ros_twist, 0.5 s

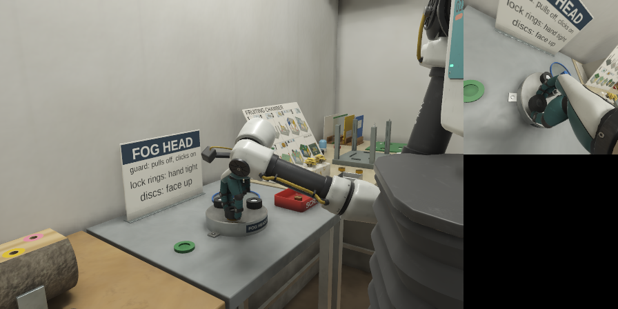R 440 -304 917, 0 0 -100, 60 -80 0, 36, tips 15 21 124, 24 72 125, 6 71 125, -10 42 56, -22 42 51. Camera 228 472 1234, 26 -94 -21, -97 -26 -3

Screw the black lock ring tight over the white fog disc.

twist: {linear: {x: 0.000, y: 0.000, z: 0.001}, angular: {x: 0.00, y: 0.00, z: 1.26}}
gripper: {position: 0.045}
thumb: {thumb_x: 0.000, thumb_y: -0.015, thumb_z: 0.000}
index: {index_x: 0.000, index_y: 0.012, index_z: 0.000}
middle: {middle_x: 0.000, middle_y: 0.013, middle_z: 0.000}
ring: {ring_x: 0.000, ring_y: 0.000, ring_z: 0.004}
little: {little_x: -0.001, little_y: -0.002, little_z: 0.002}
